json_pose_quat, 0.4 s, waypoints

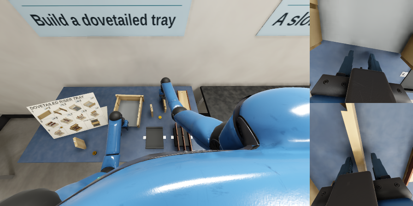R 613 -276 41, 0 0 -100, -23 -97 0, 50. L 437 130 34, 0 0 -100, -34 -94 0, 40. Base. Camera 96 -21 856, 51 -17 -84, -31 -95 0
{"right": {"position": [0.613, -0.276, 0.041], "rotation": [0.001, -0.993, 0.116, 0.002], "gripper": 0.050}, "left": {"position": [0.437, 0.130, 0.034], "rotation": [0.001, -0.985, 0.174, -0.001], "gripper": 0.040}, "base": [0.000, 0.000, 0.000]}

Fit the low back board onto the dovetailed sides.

{"right": {"position": [0.613, -0.276, 0.032], "rotation": [0.001, -0.993, 0.116, 0.001]}, "left": {"position": [0.438, 0.129, 0.033]}}
